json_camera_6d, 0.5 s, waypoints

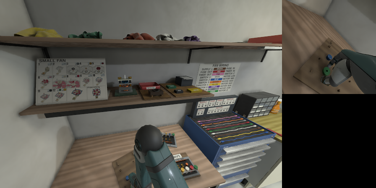R -59 641 656, -4 93 36, -48 -34 81, 20, tips 15 22 124, 15 71 125, 7 44 74. Base. Camera 872, 0 -92 -39
{"arm": {"position": [-0.059, 0.641, 0.656], "rotation": [-0.876, 0.139, -0.461, -0.480, -0.340, 0.809], "gripper": 0.020, "thumb": [0.015, 0.022, 0.124], "index": [0.015, 0.071, 0.125], "middle": [0.007, 0.044, 0.074]}, "base": [0.000, 0.000, 0.000]}

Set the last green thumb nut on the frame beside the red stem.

{"arm": {"position": [-0.060, 0.641, 0.658], "rotation": [-0.876, 0.137, -0.462, -0.479, -0.340, 0.809], "gripper": 0.011, "thumb": [0.015, 0.028, 0.124], "index": [0.015, 0.066, 0.125], "middle": [0.007, 0.044, 0.075]}, "base": [0.000, 0.000, 0.000]}
